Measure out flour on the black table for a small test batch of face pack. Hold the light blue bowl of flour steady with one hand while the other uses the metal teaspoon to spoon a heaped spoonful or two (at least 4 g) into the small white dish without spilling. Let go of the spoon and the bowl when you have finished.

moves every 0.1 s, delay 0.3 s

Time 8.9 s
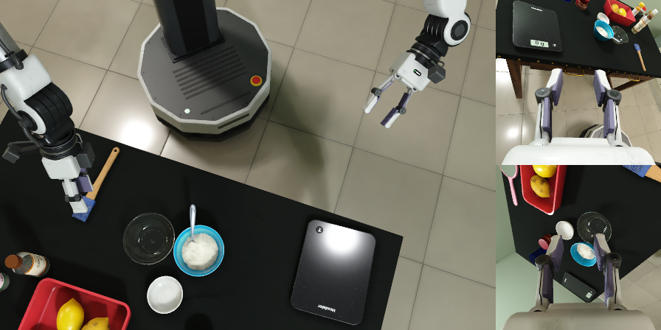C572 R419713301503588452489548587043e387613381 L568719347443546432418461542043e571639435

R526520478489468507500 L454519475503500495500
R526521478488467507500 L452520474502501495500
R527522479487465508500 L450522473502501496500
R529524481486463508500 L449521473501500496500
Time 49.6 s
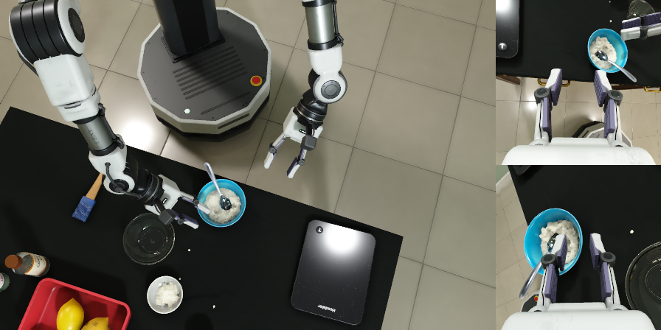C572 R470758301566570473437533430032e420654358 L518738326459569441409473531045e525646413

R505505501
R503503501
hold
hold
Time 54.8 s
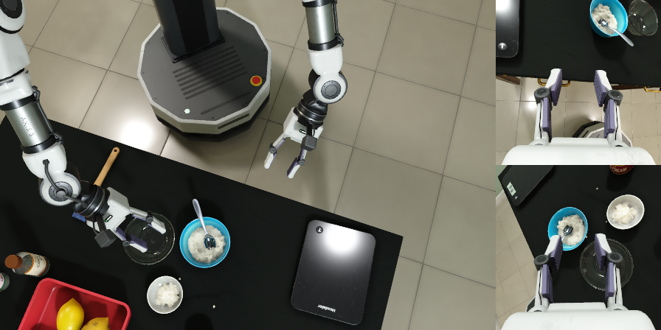C572 R448732285562571466429532438045e399640361 L518739326459569441409473531045e525646413

hold
hold
hold
hold
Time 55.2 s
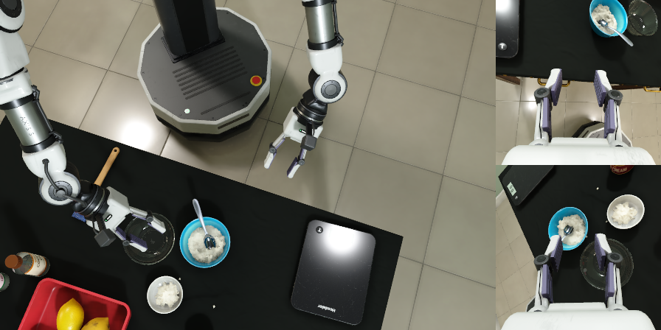C572 R448732286562571466429532438045e399640361 L518738326459569441409473531045e525646413

L500499502
hold
hold
hold
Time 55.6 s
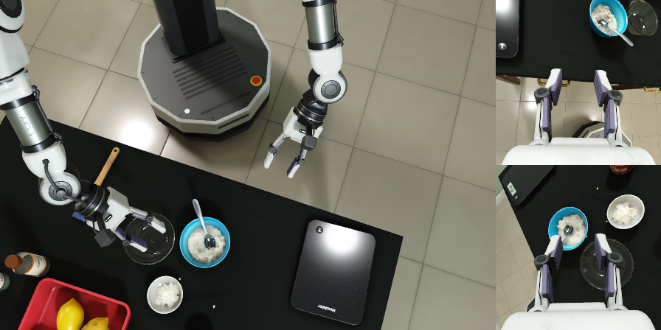C572 R448732286562571466429532438045e399640361 L518738326459569441409473531045e525646413

done
